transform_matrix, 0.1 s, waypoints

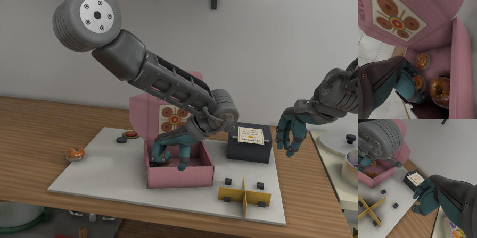R 108 -167 129, 8 9 -99, 90 42 11, 16, tips 15 31 124, 24 62 125, 6 62 125, -10 40 66. L 60 115 26, -36 14 -92, -36 -93 0, 39, tips 15 -10 125, 15 -83 126, 6 -43 71, -10 -40 63. Base. Camera -695 -104 497, 90 23 -38, 27 -96 5
right matrix: -0.431 0.899 0.075 0.108 0.901 0.424 0.094 -0.167 0.052 0.108 -0.993 0.129; gripper: 0.016; thumb: 0.015 0.031 0.124; index: 0.024 0.062 0.125; middle: 0.006 0.062 0.125; ring: -0.010 0.040 0.066
left matrix: 0.859 -0.359 -0.365 0.060 -0.331 -0.933 0.141 0.115 -0.391 -0.001 -0.920 0.026; gripper: 0.039; thumb: 0.015 -0.010 0.125; index: 0.015 -0.083 0.126; middle: 0.006 -0.043 0.071; ring: -0.010 -0.040 0.063
base: 0.000 0.000 0.000

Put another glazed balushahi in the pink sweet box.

right matrix: -0.431 0.899 0.076 0.108 0.901 0.424 0.094 -0.166 0.052 0.108 -0.993 0.129; index: 0.024 0.063 0.125; middle: 0.006 0.063 0.125; ring: -0.010 0.040 0.065
left matrix: 0.855 -0.370 -0.364 0.061 -0.343 -0.929 0.138 0.116 -0.389 0.007 -0.921 0.026; gripper: 0.040; index: 0.015 -0.086 0.126; middle: 0.006 -0.044 0.072; ring: -0.010 -0.040 0.065
base: 0.000 0.000 0.001
